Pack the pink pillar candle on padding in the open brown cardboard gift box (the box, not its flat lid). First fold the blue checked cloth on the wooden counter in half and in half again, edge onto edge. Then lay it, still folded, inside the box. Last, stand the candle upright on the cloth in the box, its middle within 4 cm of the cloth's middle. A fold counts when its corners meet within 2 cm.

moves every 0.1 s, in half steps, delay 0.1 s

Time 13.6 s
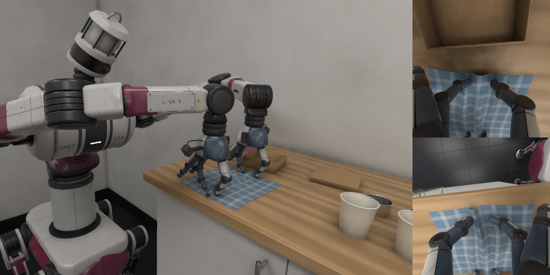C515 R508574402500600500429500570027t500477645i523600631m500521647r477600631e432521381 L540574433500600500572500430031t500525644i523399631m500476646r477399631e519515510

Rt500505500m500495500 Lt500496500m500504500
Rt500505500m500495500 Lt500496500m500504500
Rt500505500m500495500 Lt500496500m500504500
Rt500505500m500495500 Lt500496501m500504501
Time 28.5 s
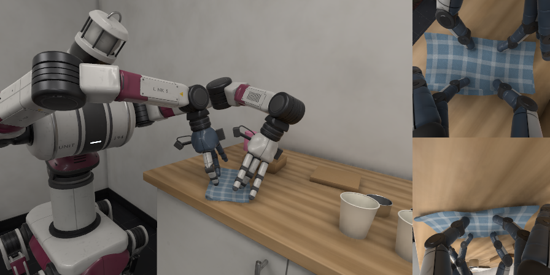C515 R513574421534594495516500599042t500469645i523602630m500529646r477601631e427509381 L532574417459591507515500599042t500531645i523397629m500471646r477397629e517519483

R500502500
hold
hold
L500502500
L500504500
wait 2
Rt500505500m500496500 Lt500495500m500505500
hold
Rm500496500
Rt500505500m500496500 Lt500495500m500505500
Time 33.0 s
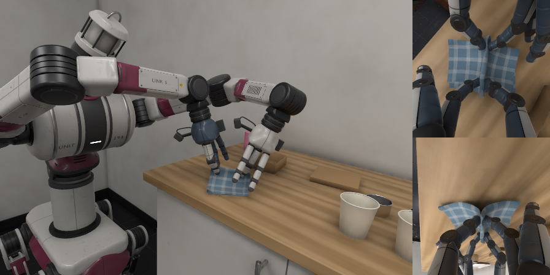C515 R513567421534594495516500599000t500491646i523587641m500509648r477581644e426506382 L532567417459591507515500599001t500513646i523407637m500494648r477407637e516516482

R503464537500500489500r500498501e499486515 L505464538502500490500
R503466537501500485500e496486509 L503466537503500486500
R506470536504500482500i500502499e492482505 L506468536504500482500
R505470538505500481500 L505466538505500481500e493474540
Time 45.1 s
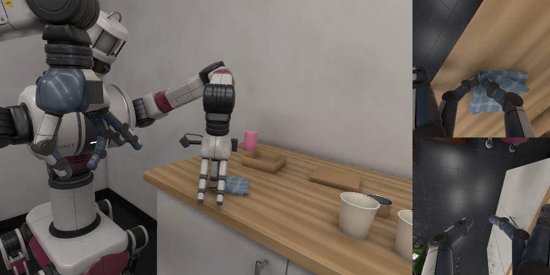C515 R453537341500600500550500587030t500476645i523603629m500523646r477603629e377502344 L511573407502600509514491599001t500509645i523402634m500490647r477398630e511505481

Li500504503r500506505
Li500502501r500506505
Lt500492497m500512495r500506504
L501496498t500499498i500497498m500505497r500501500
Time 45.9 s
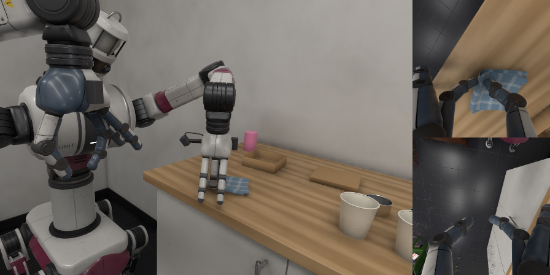C515 R453537341500600500550500587030t500476645i523603629m500523646r477603629e377502344 L511572406502600509514491599015t500516645i523404635m500484646r477403634e510505480

L504464501500496500500i500493494m500494500
L514464509498474499500t500503500i500496496
L525468520494452498500t500501500e503488533
L532474529493436497500
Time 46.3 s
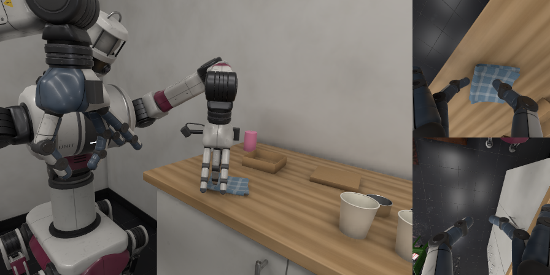C515 R453537341501600500550500587030t500476645i523603629m500523646r477603629e377502344 L512565407501600508507492599042t500531645i523398629m500471647r477397629e509502482

L535478532492428499500
R500500500 L537480533492426499500
L536482530493432497500e502490541
L523488519494458498500
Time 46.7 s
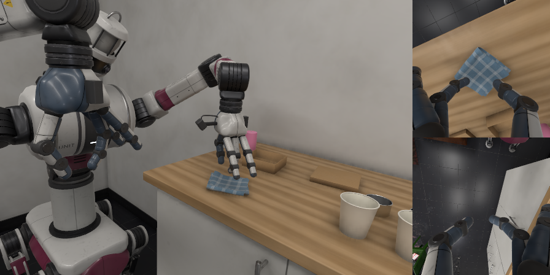C515 R453537341501600500550500587030t500476645i523603629m500523646r477603629e377502344 L520560413500600502457498590043t500531645i523398629m500471647r477397629e510499491

L508496507498484499500
hold
hold
L486508510498474495500t500496500m500505500e510512519
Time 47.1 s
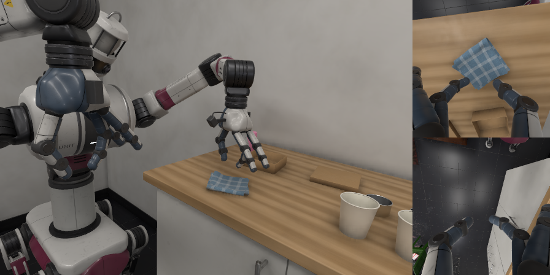C515 R453537341501600500550500587030t500476645i523603629m500523646r477603629e377502344 L523558416500600500440500580043t500531645i523398629m500471647r477397629e510498495

L473518522495448492500t500495500e518522537
L468520529493436489500m500505500e521528542
L467520526493434489500t500495500m500505500e516524532
L468522522493434489500t500495500m500505500e512520524
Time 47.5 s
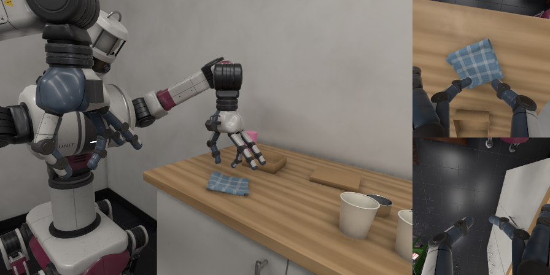C515 R453537341501600500550500587030t500476645i523603629m500523646r477603629e377502345 L518561420506600498419507558035t500527645i523398629m500475647r477397629e513502500

L472522524495438492500t500498500m500501500e513520518
L478522518496456494500t500497499i500501501m500506498r500502502e509520510
L488528510497476497500t500498500i500499500m500501500r500500501
L495532502t500497500i500501501m500505499r500501501
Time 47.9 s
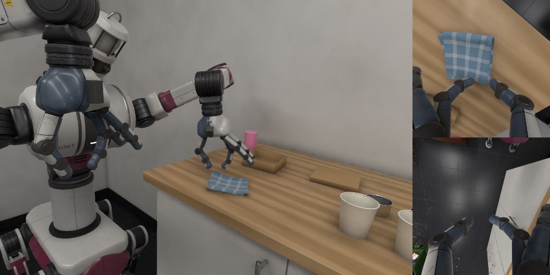C515 R453537341501600500550500587030t500476645i523603629m500523646r477603629e377502344 L512566424515599498403515519027t500524645i523398629m500479646r477397629e515506504

L499530502t500495499i500505504m500508498r500505504
L500524500t500501500i500499500m500499500r500500499
L500518500t500501500i500498499r500496496
Lr500492493
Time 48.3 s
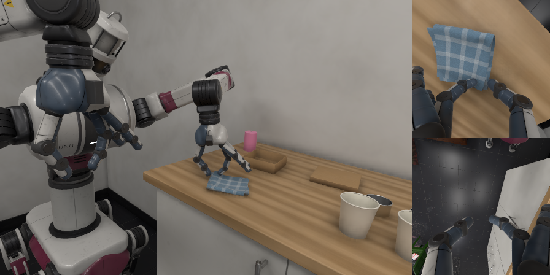C515 R453538341500600500550500587030t500476645i523603629m500523646r477603629e377502344 L512572425515599498402515515018t500520644i523400631m500485645r477403634e516508504

L500504500m500497501r500493494
L500502500500498500500t500500501r500496496
Li500499499r500499499
Lt500501501
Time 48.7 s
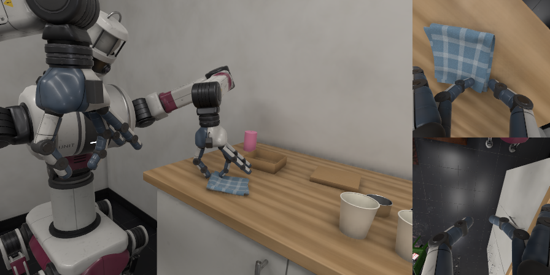C515 R453537341501600500550500587030t500476645i523603629m500523646r477603629e377502344 L512573425515599498402515515024t500522644i523398630m500480646r477397629e516508504

Lt500497501m500504500
Lt500496500m500505500
Lt500496500
Lt500498499i500499499m500503499r500501501
Lt500495498i500501501m500507497r500503503
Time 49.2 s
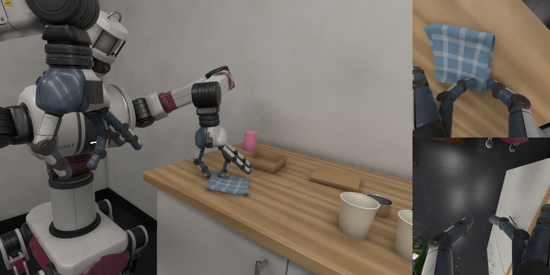C515 R453538341500600500550500587030t500476645i523603629m500523646r477603629e377502344 L511573425515599498402515514017t500518645i523399630m500484647r477397629e516508504

Lt500493498i500505504m500509497r500506505
Li500507506r500507506
Li500507506r500506505
Lt500497499i500506505m500503499r500506505
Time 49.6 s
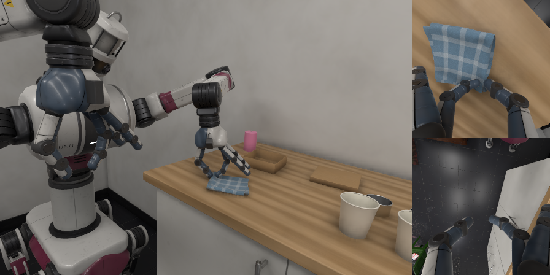C515 R453537341500600500550500587030t500476645i523603629m500523646r477603629e377502344 L512573425515599498402515514006t500514643i523402633m500490644r477401632e516508504

Lt500498500m500501500r500506505
Lt500500501i500502501m500499501r500504503
Li500498499r500500499
Lt500498500i500500499m500503500r500499499
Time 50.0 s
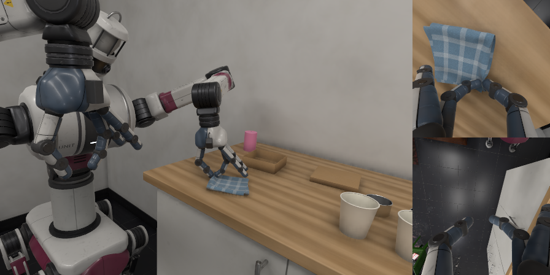C515 R453537341501600500550500587030t500476645i523603629m500523646r477603629e377502344 L512573425515599498402515514001t500511643i523409639m500493644r477409639e516508504

Lt500497499i500503502m500504499r500500499
L497498501t500496499i500505503m500505499r500499500
L494498500i500507504r500499499
L491496501t500496499
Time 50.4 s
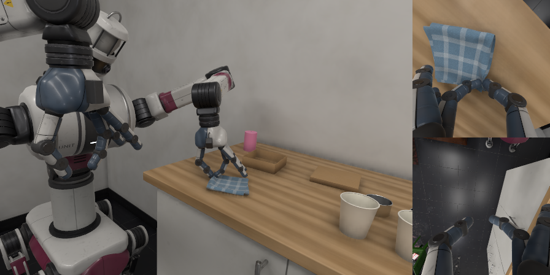C515 R453537341500600500550500587030t500476645i523603629m500523646r477603629e377502344 L511573425515599498402515514000t500511643i523411640m500493644r477412641e516508504

L493496502i500505503m500505498r500501501
L493498502t500495499i500505503r500504502
L493498502
Li500502501r500502501
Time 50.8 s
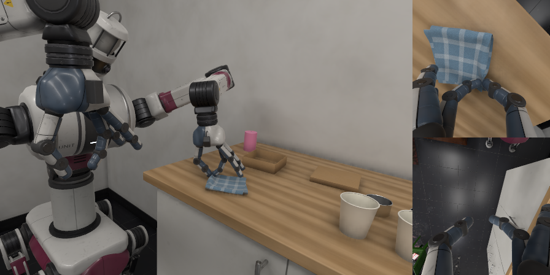C515 R453537341501600500550500587030t500476645i523603629m500523646r477603629e377502344 L510573425515599498402515514000t500510644i523417643m500493645r477412641e516507504

Lt500495498m500506498r500503502
Lr500504502
Li500501500r500503501
Lr500501500
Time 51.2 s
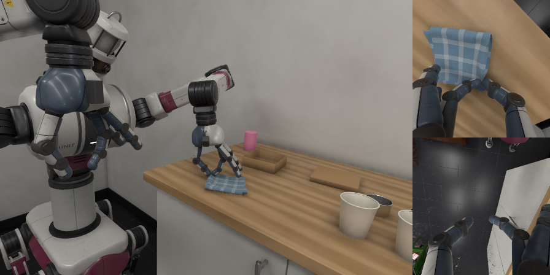C515 R453537341500600500550500587030t500476645i523603629m500523646r477603629e377502344 L509572425515599498402515514000t500510644i523420644m500493645r477416643e516507504

L498494499t500501499i500494497m500500499r500494496
L498484499t500512500i500486492m500487501r500486492
L500470500t500520501i500481488m500479502r500484489
L503460497502504501500t500519501i500484488m500480502r500487491e496490499
L515462489502524505500r500492493e501502498
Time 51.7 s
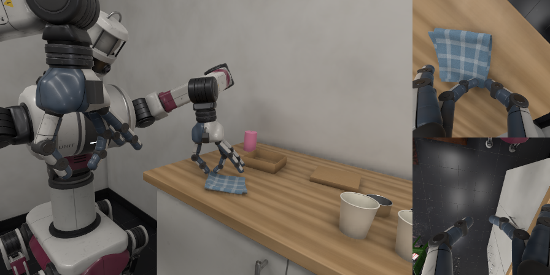C515 R453537341500600500550500587030t500476645i523603629m500523646r477603629e377502344 L509569425515599498402515514017t500518644i523408638m500484646r477405636e515506504

L528472483505548508500i500496496m500494500r500493493e505512491
L536478477507562511500r500496496
L538480474507568511500r500496496
L540480472507570511500
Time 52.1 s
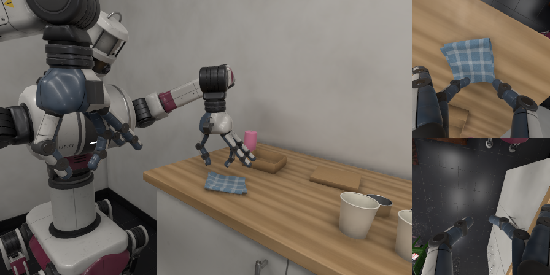C515 R454538341500600500550500587030t500476645i523603629m500523646r477603629e377502344 L513563423510599498408510538041t500530645i523403634m500472647r477400632e516507502

L540482474507566511500i500496497r500496496e503514463
L525490484504542508500e504514472
L507498494501516503500
Li500496496
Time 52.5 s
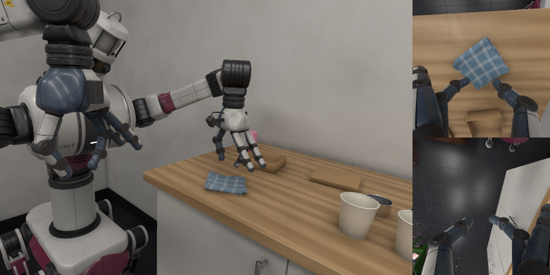C515 R454538341500600500550500587030t500476645i523603629m500523646r477603629e377502344 L521559417500600500437500577042t500531645i523401633m500471647r477401632e516510496

hold
L500504500i500496497r500496496
L497524501500502500500i500497498
L493544502i500496497
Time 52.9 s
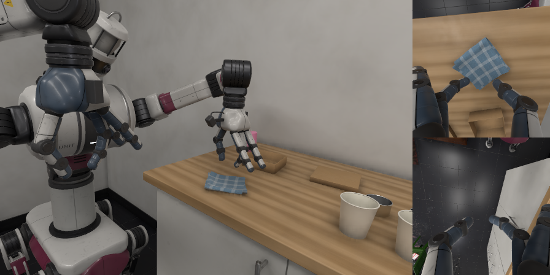C515 R453537341501600500550500587030t500476645i523603629m500523646r477603629e377502344 L521559417500600500438500578042t500531645i523401632m500471647r477401633e516510496

L491550501500502500500i500499499
L494544500500502500500r500496496
L496536499500502500500
L498528499
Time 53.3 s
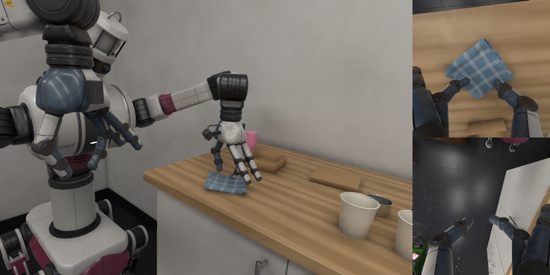C515 R453538341500600500550500587030t500476645i523603629m500523646r477603629e377502344 L520568417500600500439500579042t500531645i523398629m500471647r477402633e518513496

L500522500
L502516501r500496496e504512500
Le504510501
hold
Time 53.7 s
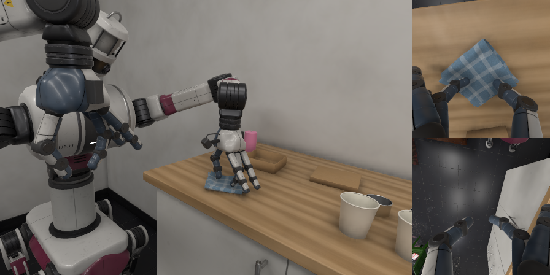C515 R453537341501600500550500587030t500476645i523603629m500523646r477603629e377502344 L520573417500600500440500580042t500531645i523398629m500471647r477402633e519515496

Lr500494494
L500502500
Lt500496500m500504500r500495496
Lt500495500m500505500
Lt500495500
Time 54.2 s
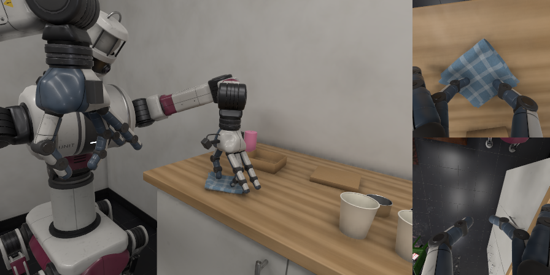C515 R453537341501600500550500587030t500476645i523603629m500523646r477603629e377502344 L520573417500600500440500580040t500530645i523398629m500472647r477400631e519515496

Lt500495500m500505500
Lt500495500m500505500
Lt500495500m500505500
Lt500495500m500505500
